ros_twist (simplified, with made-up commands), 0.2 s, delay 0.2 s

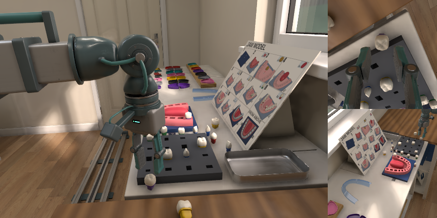R 159 -529 68, 0 0 -100, 47 88 0, 32. Base. Camera -227 -573 338, 93 1 -36, -1 -100 -6

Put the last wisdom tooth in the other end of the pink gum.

twist: {linear: {x: -0.001, y: 0.001, z: -0.031}, angular: {x: 0.04, y: -0.02, z: -0.04}}
gripper: {position: 0.032}
cmd_vel: {linear: {x: 0.000, y: 0.000}, angular: {z: 0.00}}
